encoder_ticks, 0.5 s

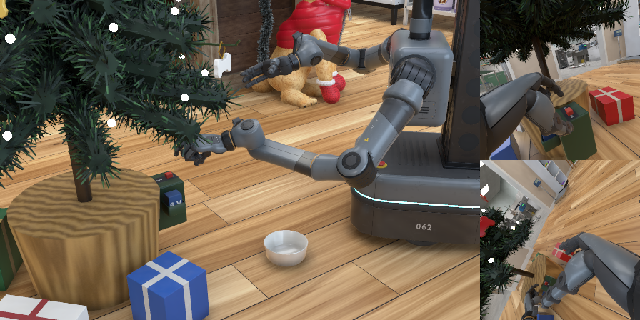R joints 30 59 -20 123 -137 45 -51, 573 -45 493, 40 91 -14, 86 -42 -29, 96, tips 17 -13 122, 29 106 124, 6 107 125, -18 107 121. L joints 25 41 -31 89 -18 -47 98, 736 288 313, 64 -10 -76, -68 -53 -51, 38, tips 16 -9 124, 27 -83 125, 6 -44 75, -13 -40 67. Torso joints 14. Camera 201 1793 1030, 21 -88 -42, -97 -22 -4
2386,2715,1818,3450,486,2556,1462,96,17,-13,122,29,106,124,6,107,125,-18,107,121,2329,2517,1691,3059,1848,1516,3159,38,16,-9,124,27,-83,125,6,-44,75,-13,-40,67,14

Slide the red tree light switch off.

2386,2715,1818,3449,486,2556,1462,96,17,-13,122,29,106,124,6,107,125,-18,107,121,2347,2507,1688,3025,1846,1532,3160,37,16,-9,124,27,-82,125,6,-44,75,-13,-40,67,13
